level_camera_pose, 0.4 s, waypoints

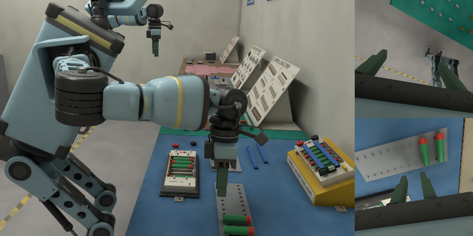R 112 388 624, -1 99 -10, -7 -10 -99, 28. L -113 186 1604, 0 100 0, 16 0 -99, 110. Base. Camera 1257, 1 32 95, 100 -2 0
R528597406499599490493490401028 L472546651500600500516500401110 B500500500

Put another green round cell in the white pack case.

R536604395500600499493499400028
